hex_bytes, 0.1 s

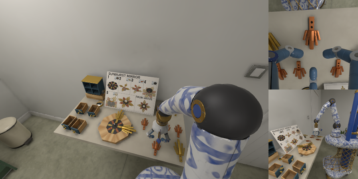R 143 647 348, -1 100 0, -69 -1 73, 46, tips 0 -32 133, 27 15 132, -27 15 132. Base. Camera 717, 0 63 78, 100 0 0

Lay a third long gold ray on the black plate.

7BE6A3843808804635AD2800800800800800800800800800800800800
